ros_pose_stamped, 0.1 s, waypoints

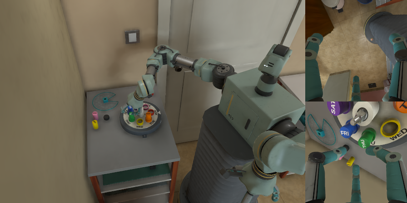R 468 -420 948, 30 -36 -88, 38 89 -23, 48, tips 0 -32 147, 28 16 146, -28 16 146. L 337 301 1220, 0 0 -100, 0 -100 0, 142, tips 0 82 147, 71 -41 147, -71 -41 147. Base. Camera 725 472 1930, -29 -64 -71, -91 41 0
right_pose: {position: {x: 0.4684, y: -0.4200, z: 0.9481}, orientation: {x: 0.171, y: 0.955, z: -0.153, w: 0.186}}
right_gripper: {position: 0.0479}
right_thumb: {thumb_x: 0.0000, thumb_y: -0.0321, thumb_z: 0.1466}
right_index: {index_x: 0.0276, index_y: 0.0159, index_z: 0.1464}
right_middle: {middle_x: -0.0277, middle_y: 0.0157, middle_z: 0.1464}
left_pose: {position: {x: 0.3371, y: 0.3012, z: 1.2201}, orientation: {x: 1.000, y: 0.001, z: 0.000, w: 0.000}}
left_gripper: {position: 0.1421}
left_thumb: {thumb_x: 0.0000, thumb_y: 0.0820, thumb_z: 0.1466}
left_index: {index_x: 0.0711, index_y: -0.0411, index_z: 0.1465}
left_middle: {middle_x: -0.0711, middle_y: -0.0410, middle_z: 0.1465}
base: {forward: 0.0000, left: 0.0000, turn_left: 0.000}

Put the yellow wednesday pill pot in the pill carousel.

right_pose: {position: {x: 0.5000, y: -0.4252, z: 0.9665}, orientation: {x: 0.187, y: 0.953, z: -0.155, w: 0.179}}
right_thumb: {thumb_x: 0.0000, thumb_y: -0.0322, thumb_z: 0.1465}
right_index: {index_x: 0.0274, index_y: 0.0155, index_z: 0.1460}
right_middle: {middle_x: -0.0276, middle_y: 0.0154, middle_z: 0.1463}
left_pose: {position: {x: 0.3374, y: 0.3010, z: 1.2200}, orientation: {x: 1.000, y: 0.001, z: 0.000, w: 0.001}}
base: {forward: -0.0001, left: 0.0005, turn_left: 0.001}
